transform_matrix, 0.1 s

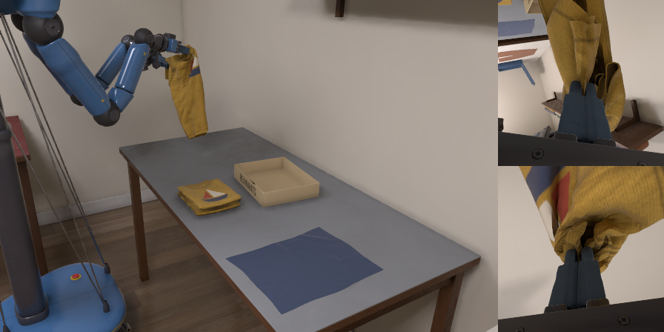R 637 2 1307, 89 34 -29, -36 93 0, 4. L 594 109 1236, 48 -81 -35, 85 33 41, 3. Base. Camera -100 -1728 1553, 48 79 -38, 86 -52 1
right matrix: -0.275 -0.356 0.893 0.637 -0.104 0.934 0.341 0.002 -0.956 0.001 -0.293 1.307; gripper: 0.004
left matrix: 0.212 0.852 0.478 0.594 0.492 0.330 -0.806 0.109 -0.844 0.406 -0.349 1.236; gripper: 0.003
base: 0.000 0.000 0.000

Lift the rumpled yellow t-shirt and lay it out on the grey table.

right matrix: -0.276 -0.357 0.892 0.642 -0.107 0.934 0.341 -0.001 -0.955 -0.001 -0.296 1.301; gripper: 0.000
left matrix: 0.228 0.804 0.548 0.594 0.597 0.329 -0.732 0.115 -0.769 0.494 -0.405 1.249; gripper: 0.000
